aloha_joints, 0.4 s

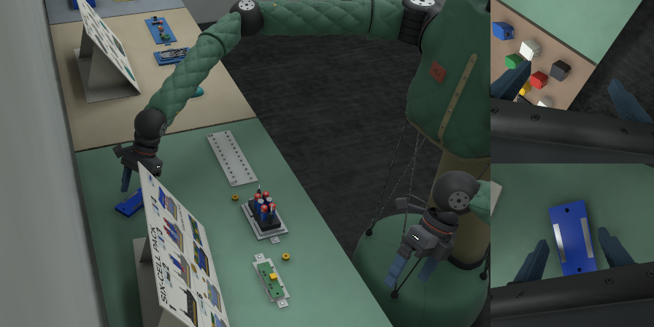R joints 92 31 -106 67 -87 51 10, 1061 -197 816, 38 19 -90, 45 -89 0, 70. L joints 69 79 -61 124 70 -84 139, 677 469 974, 41 9 -91, -91 -7 -42, 110. Torso joints 576. Base. Camera 1331 958 1886, -36 -68 -64, -89 46 2
[1.202, 1.379, -1.073, 2.173, 1.216, -1.474, 2.424, 1.00, 1.598, 0.535, -1.858, 1.164, -1.520, 0.886, 0.182, 0.64, 0.576, 0.000, 0.000, 0.000]

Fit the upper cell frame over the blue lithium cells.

[1.202, 1.379, -1.073, 2.172, 1.216, -1.474, 2.424, 1.00, 1.582, 0.530, -1.860, 1.156, -1.526, 0.872, 0.182, 0.64, 0.576, 0.000, 0.000, 0.000]
